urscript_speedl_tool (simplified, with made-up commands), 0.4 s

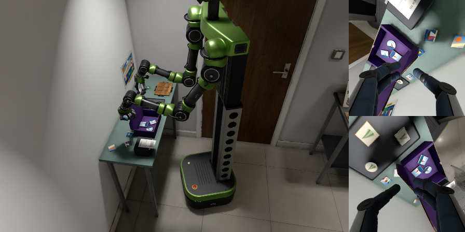R -324 1293 1619, -3 94 -33, 72 -21 -66, 26, tips 0 -22 145, 12 21 147, -12 21 146. L -376 1292 1337, 9 94 32, -91 21 -36, 25, tips 0 21 145, 12 -20 146, -12 -20 146. Base. Camera 2364, -3 69 72, 100 4 0

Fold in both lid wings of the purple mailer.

right: speedl(in_tool([-0.003, 0.003, 0.035, 0.01, -0.01, -0.01]), a=5)
right: rq_move(227)
right: set_thumb([0.000, 0.006, 0.002])
right: set_index([0.000, -0.006, 0.002])
right: set_middle([0.000, -0.006, 0.002])
left: speedl(in_tool([-0.003, -0.004, 0.035, 0.00, 0.00, 0.00]), a=5)
left: rq_move(234)
left: set_thumb([0.000, -0.007, 0.001])
left: set_index([0.000, 0.010, -0.001])
left: set_middle([0.000, 0.010, -0.001])
set_base([0.000, 0.000, 0.000])
